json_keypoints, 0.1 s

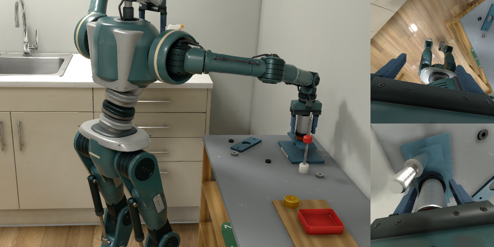R 556 -435 922, 0 -1 -100, -76 65 0, 72. L 260 126 1270, 0 0 -100, 0 -100 0, 110. Base. Camera -1093 -1340 1626, 68 64 -36, 69 -72 4
{"right": {"points": [556.6, -434.3, 1041.9, 591.4, -465.5, 922.1, 521.3, -405.2, 921.7]}, "left": {"points": [259.4, 126.6, 1390.4, 259.7, 61.4, 1270.5, 259.4, 191.4, 1270.3]}, "base": [0.0, 0.0, 0.000]}

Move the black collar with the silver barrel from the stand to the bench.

{"right": {"points": [556.6, -434.4, 1042.5, 591.6, -465.5, 922.8, 521.3, -405.6, 922.3]}, "left": {"points": [259.3, 126.6, 1390.4, 259.6, 61.4, 1270.5, 259.3, 191.4, 1270.2]}}
